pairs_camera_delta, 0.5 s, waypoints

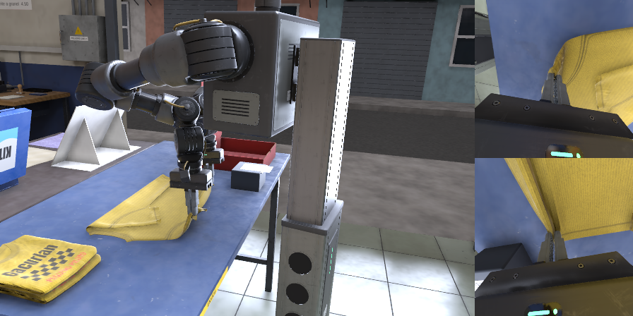R -105 85 1473, 5 96 26, -96 -3 28, 5. L -129 152 1120, 2 96 27, -96 -6 28, 3. Base. Camera 1331, 4 -96 -28

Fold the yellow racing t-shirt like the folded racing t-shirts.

R: position x=-11 y=-11 z=+0 rotation rx=-1.9 ry=+1.8 rz=-6.2 grip=+2 | L: position x=-38 y=-40 z=+0 rotation rx=-1.2 ry=+1.2 rz=-4.2 grip=-3 | base forward=+0 left=+0 turn_left=+0.0
